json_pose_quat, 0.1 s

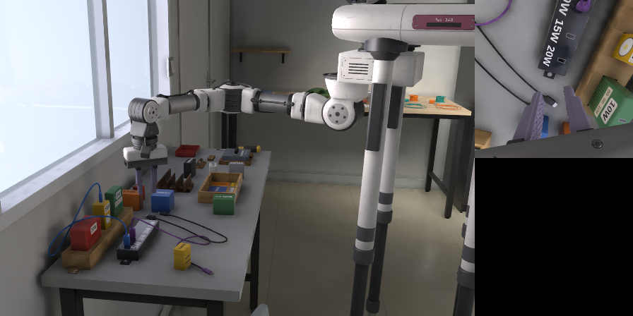R 688 369 943, 1 -2 -100, 63 77 0, 27. Base. Camera -95 1400 1400, 42 -86 -27, -90 -44 1
{"arm": {"position": [0.688, 0.369, 0.943], "rotation": [0.009, 0.336, 0.942, -0.005], "gripper": 0.027}, "base": [0.000, 0.000, 0.000]}

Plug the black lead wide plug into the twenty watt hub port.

{"arm": {"position": [0.693, 0.354, 0.939], "rotation": [0.072, 0.290, 0.954, -0.025]}}
